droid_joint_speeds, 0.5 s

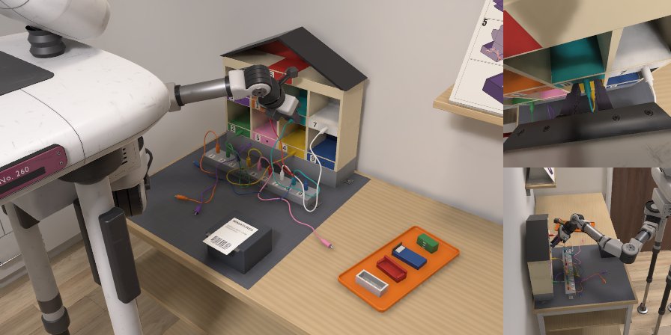R joints -57 88 79 108 122 74 -53, 866 34 194, 68 1 -73, 1 -100 0, 26. Torso joints 613. Base. Camera -218 -740 865, 64 55 -53, 64 -77 -2

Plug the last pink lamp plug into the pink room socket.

[-0.14, 0.06, -0.14, 0.17, -0.21, 0.05, 0.13, 0.76, 0.000, 0.000, 0.000, 0.000]
